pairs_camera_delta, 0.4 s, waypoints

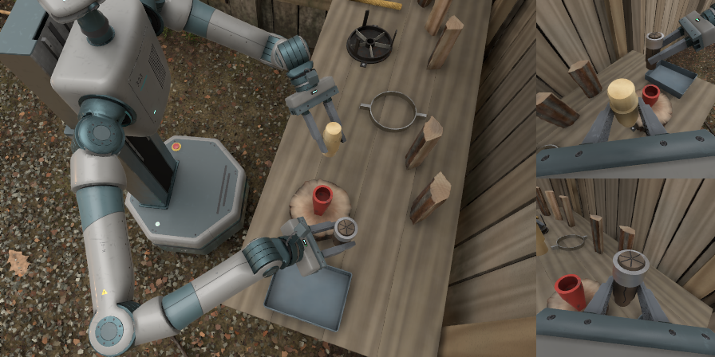R 194 145 982, 80 -10 59, 39 84 -38, 49. L 175 -97 1041, 44 84 31, -85 50 -17, 49. Base. Camera 1186, -6 -40 -92

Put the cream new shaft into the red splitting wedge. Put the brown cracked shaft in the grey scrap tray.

R: position x=+0 y=-1 z=-1 rotation rx=+0.0 ry=+0.1 rz=-0.1 grip=-10 | L: position x=-21 y=+95 z=-47 rotation rx=+0.2 ry=+3.3 rz=+6.6 grip=-10 | base forward=+0 left=+0 turn_left=+0.0
